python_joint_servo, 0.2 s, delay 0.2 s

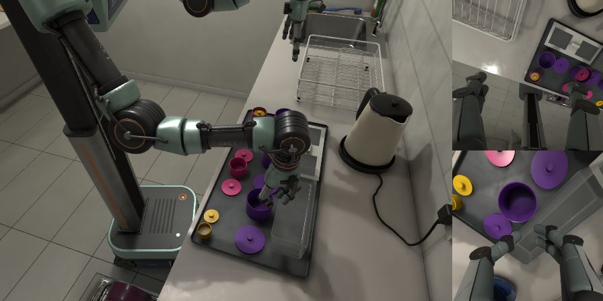R joints 23 22 74 20 -97 -33, 532 -400 111, 1 -1 -100, 89 46 0, 20, tips 0 -19 145, 12 18 147, -12 18 146. L joints 49 -18 65 -13 -115 98, 619 88 291, 0 0 -100, 0 -100 0, 126, tips 0 75 145, 12 -74 147, -12 -74 147. Torso joints 944. Base. Camera 401 -802 726, 0 69 -73, 100 0 0
right.servo_j([0.393, 0.376, 1.299, 0.344, -1.699, -0.583])
right.gripper.move(0.020)
right.move_thumb(0.000, -0.019, 0.145)
right.move_index(0.012, 0.018, 0.147)
right.move_middle(-0.012, 0.018, 0.146)
left.servo_j([0.859, -0.315, 1.135, -0.226, -2.009, 1.716])
left.gripper.move(0.126)
left.move_thumb(0.000, 0.075, 0.145)
left.move_index(0.012, -0.074, 0.147)
left.move_middle(-0.012, -0.074, 0.147)
torso.move(0.944)
base.move(0.000, 0.000, 0.000)

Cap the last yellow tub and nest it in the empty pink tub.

right.servo_j([0.073, 0.492, 1.624, 0.495, -1.685, -0.403])
left.servo_j([0.861, -0.314, 1.131, -0.225, -2.006, 1.716])
